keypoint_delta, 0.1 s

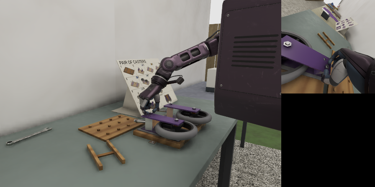R 39 232 716, 0 100 1, -79 1 -62, 11, tips 15 23 90, 14 56 92, 6 37 62, -8 33 55, -18 33 50. Base. Camera 307, 0 21 98, 100 -1 0

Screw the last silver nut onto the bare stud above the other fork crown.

R500500498488501504511501496t500499500i501501500m500500499r500500499l500500500 B500500500
